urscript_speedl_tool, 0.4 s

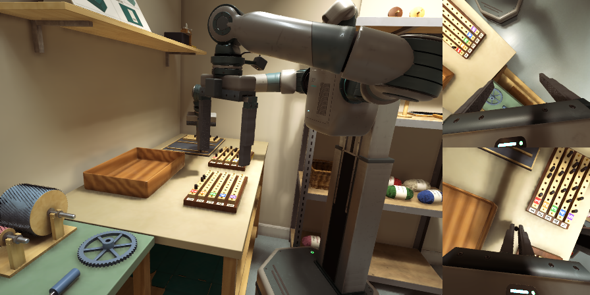R -78 324 1203, 0 97 25, 100 0 1, 11. L 12 163 572, 0 100 0, 64 0 -77, 128. Base. Camera 1229, 1 26 97, 100 -5 0

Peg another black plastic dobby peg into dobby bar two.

speedl(in_tool([-0.229, 0.041, -0.059, -0.06, -0.01, 0.25]), a=5) # right
rq_move(241) # right
speedl(in_tool([0.000, 0.001, 0.000, 0.00, 0.00, 0.00]), a=5) # left
rq_move(0) # left
set_base([0.000, 0.000, 0.000])
